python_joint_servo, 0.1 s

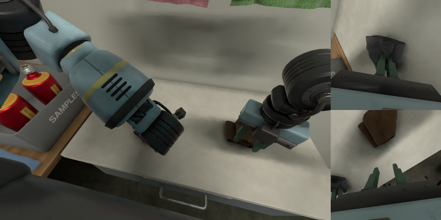R joints 140 45 -101 125 -79 85 -76, 413 -174 896, 0 0 -100, -43 -90 0, 39. L joints 145 12 -124 127 71 -83 64, 441 116 817, 47 32 -83, -64 -52 -56, 7. Torso joints 323. Base. Head 12 50. Camera 216 16 1219, 63 13 -77, 21 -98 0
right.servo_j([2.449, 0.788, -1.760, 2.187, -1.374, 1.477, -1.333])
right.gripper.move(0.039)
left.servo_j([2.532, 0.215, -2.159, 2.216, 1.245, -1.451, 1.109])
left.gripper.move(0.007)
torso.move(0.323)
base.move(0.000, 0.000, 0.000)
head.move(0.208, 0.873)

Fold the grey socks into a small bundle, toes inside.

left.servo_j([2.531, 0.206, -2.159, 2.212, 1.249, -1.457, 1.110])
left.gripper.move(0.004)
head.move(0.211, 0.872)
